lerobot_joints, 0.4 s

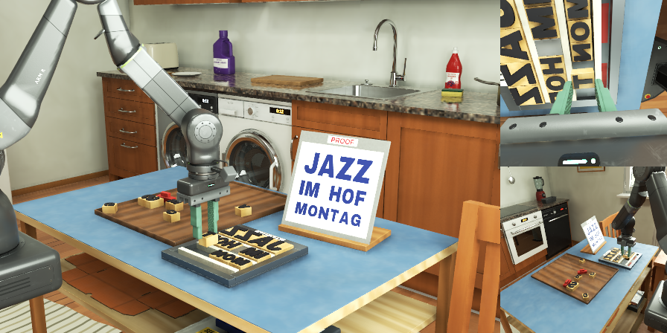R joints 29 42 96 0 42 60, 430 -274 69, 0 1 -100, -100 -1 0, 33. Torso joints 462. Base. Camera -381 -1232 530, 68 69 -25, 71 -71 -1
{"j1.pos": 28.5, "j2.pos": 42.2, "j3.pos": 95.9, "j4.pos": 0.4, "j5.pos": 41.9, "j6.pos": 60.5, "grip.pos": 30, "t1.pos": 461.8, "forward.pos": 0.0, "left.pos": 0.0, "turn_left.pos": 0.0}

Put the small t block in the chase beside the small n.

{"j1.pos": 29.0, "j2.pos": 42.3, "j3.pos": 95.9, "j4.pos": 0.0, "j5.pos": 41.5, "j6.pos": 60.7, "grip.pos": 26, "t1.pos": 461.8, "forward.pos": -0.2, "left.pos": -0.2, "turn_left.pos": 0.0}
